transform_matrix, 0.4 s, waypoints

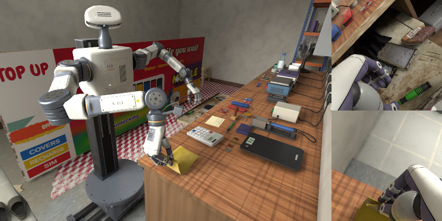R 678 -229 193, 31 42 -85, -1 -90 -44, 0, tips 15 37 126, 21 50 126, 3 48 126, -12 47 121, -28 49 109. L 339 499 92, 1 0 -100, -99 17 -1, 35, tips 15 -22 124, 21 -72 125, 4 -72 125, -12 -72 122, -28 -74 109. Base. Camera 974 -635 622, -56 71 -43, 78 62 2
right matrix: 0.951 -0.008 0.309 0.678 -0.143 -0.898 0.417 -0.229 0.274 -0.441 -0.855 0.193; gripper: 0.000; thumb: 0.015 0.037 0.126; index: 0.021 0.050 0.126; middle: 0.003 0.048 0.126; ring: -0.012 0.047 0.121; little: -0.028 0.049 0.109
left matrix: -0.168 -0.986 0.006 0.339 -0.986 0.168 -0.003 0.499 0.002 -0.007 -1.000 0.092; gripper: 0.035; thumb: 0.015 -0.022 0.124; index: 0.021 -0.072 0.125; middle: 0.004 -0.072 0.125; ring: -0.012 -0.072 0.122; little: -0.028 -0.074 0.109
base: 0.000 0.000 0.000

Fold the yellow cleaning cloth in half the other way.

right matrix: 0.950 -0.017 0.312 0.679 -0.071 -0.984 0.162 -0.175 0.304 -0.176 -0.936 0.210; thumb: 0.016 0.047 0.123; index: 0.021 0.045 0.124; middle: 0.004 0.045 0.125; ring: -0.013 0.047 0.122
left matrix: -0.168 -0.986 0.007 0.339 -0.986 0.168 -0.004 0.499 0.003 -0.007 -1.000 0.092; little: -0.028 -0.075 0.109
